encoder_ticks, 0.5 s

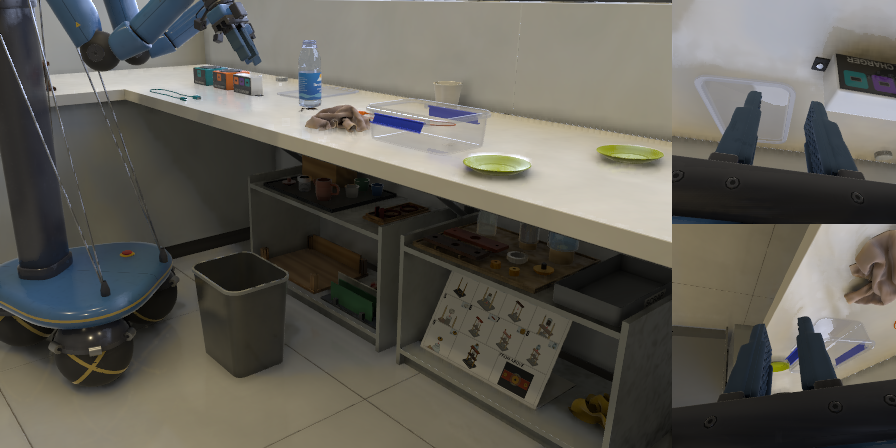R joints -10 19 113 -13 -102 19, 603 -177 954, 51 -14 -85, 26 96 0, 26. L joints 24 4 121 -10 -99 17, 468 432 881, 32 34 -88, -71 71 1, 40. Torso joints 622. Base. Camera 1005 -1792 1091, -11 94 -33, 99 11 0
1939,2268,3334,1899,882,2261,26,2322,2098,3420,1930,923,2239,40,622,0,0,2048

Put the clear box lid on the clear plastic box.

1939,2268,3334,1899,882,2261,26,2392,2251,3200,1942,996,2240,40,622,0,0,2048
